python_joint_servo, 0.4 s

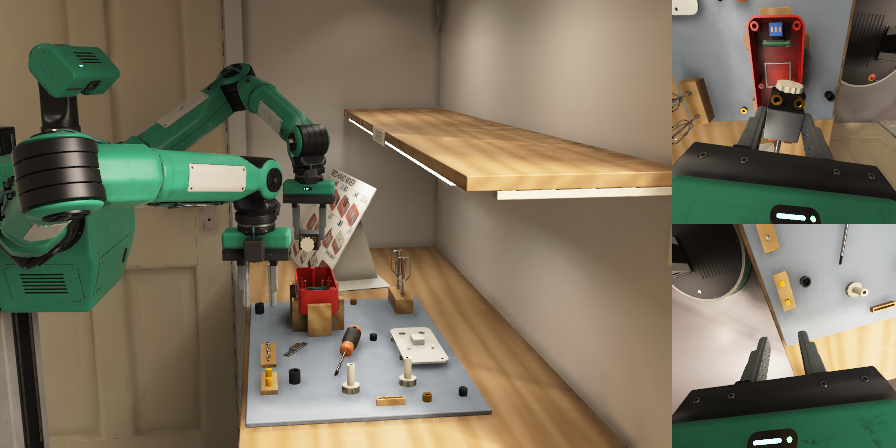R joints 130 58 -122 123 -72 81 -30, 468 -278 184, 0 1 -100, 100 -4 0, 36. L joints 129 29 -123 106 -60 72 146, 543 128 204, -1 0 -100, -99 10 1, 44. Torso joints 607. Base. Camera 595 -1499 577, 0 98 -21, 100 -1 -1
right.servo_j([2.261, 1.008, -2.134, 2.148, -1.257, 1.414, -0.515])
right.gripper.move(0.036)
left.servo_j([2.245, 0.512, -2.152, 1.846, -1.042, 1.253, 2.541])
left.gripper.move(0.044)
torso.move(0.607)
base.move(0.000, 0.000, 0.000)

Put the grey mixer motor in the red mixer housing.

right.servo_j([2.261, 1.008, -2.134, 2.149, -1.257, 1.414, -0.513])
left.servo_j([2.198, 0.423, -2.181, 1.792, -1.041, 1.187, 2.747])
left.gripper.move(0.034)
